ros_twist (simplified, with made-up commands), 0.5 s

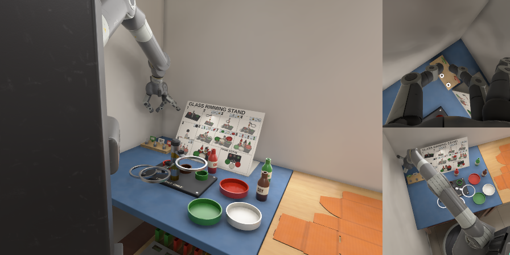R 791 -280 214, 41 2 -91, 12 -99 3, 12, tips 0 -19 176, 30 121 160, 0 16 178, -30 125 157. Base. Camera -484 -128 499, 92 -26 -29, -26 -96 5

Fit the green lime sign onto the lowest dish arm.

twist: {linear: {x: 0.008, y: -0.002, z: -0.199}, angular: {x: 0.07, y: -0.20, z: 1.07}}
gripper: {position: 0.012}
thumb: {thumb_x: 0.000, thumb_y: 0.000, thumb_z: 0.000}
index: {index_x: 0.000, index_y: -0.003, index_z: 0.003}
middle: {middle_x: 0.000, middle_y: 0.000, middle_z: 0.000}
ring: {ring_x: 0.000, ring_y: 0.000, ring_z: 0.000}
cmd_vel: {linear: {x: 0.000, y: 0.000}, angular: {z: 0.000}}
